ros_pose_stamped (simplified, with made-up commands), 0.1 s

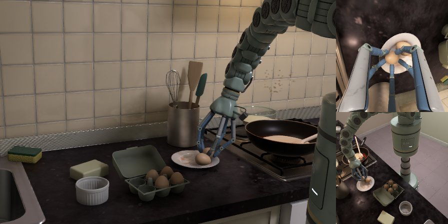R 401 -449 38, 29 15 -94, 95 -17 26, 37, tips 0 -24 191, 22 -7 192, 15 20 191, -14 20 191, -23 -7 191. Camera 350 929 541, 13 -96 -26, -99 -15 4
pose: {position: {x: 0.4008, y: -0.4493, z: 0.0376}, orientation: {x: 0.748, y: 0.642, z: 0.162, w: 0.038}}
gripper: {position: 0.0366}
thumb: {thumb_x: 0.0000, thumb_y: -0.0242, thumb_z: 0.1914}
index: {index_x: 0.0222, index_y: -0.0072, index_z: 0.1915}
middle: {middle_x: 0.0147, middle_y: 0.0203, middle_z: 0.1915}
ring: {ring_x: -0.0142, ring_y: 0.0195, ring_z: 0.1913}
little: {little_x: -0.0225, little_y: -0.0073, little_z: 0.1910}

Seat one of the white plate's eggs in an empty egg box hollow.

pose: {position: {x: 0.4003, y: -0.4494, z: 0.0391}, orientation: {x: 0.748, y: 0.642, z: 0.161, w: 0.037}}
gripper: {position: 0.0219}
thumb: {thumb_x: 0.0000, thumb_y: -0.0128, thumb_z: 0.1878}
index: {index_x: 0.0064, index_y: -0.0016, index_z: 0.1860}
middle: {middle_x: 0.0043, middle_y: 0.0061, middle_z: 0.1857}
ring: {ring_x: -0.0038, ring_y: 0.0054, ring_z: 0.1859}
little: {little_x: -0.0086, little_y: -0.0027, little_z: 0.1862}
